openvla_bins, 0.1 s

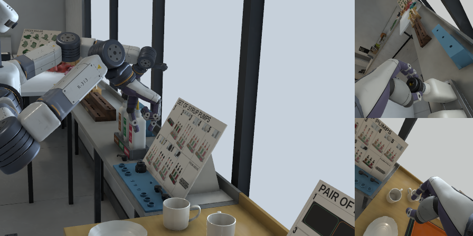R -89 24 1281, -4 97 26, 93 -6 36, 11, tips 15 28 124, 15 65 125, 7 43 74, -10 40 66, -22 39 59. L -216 -98 2097, -29 93 22, 47 34 -82, 32, tips 16 -24 124, 24 -70 125, 6 -72 125, -9 -40 61, -21 -40 55. Base. Camera 659, 4 -97 -25

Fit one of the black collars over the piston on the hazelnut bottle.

128 128 128 128 128 128 31 128 128 128 128 128 128 128 128 128 128 128 128 128 128 128 128 128 128 128 128 128 46 128 130 129 128 126 128 128 126 128 128 128 127 128 128 127 128 128 128
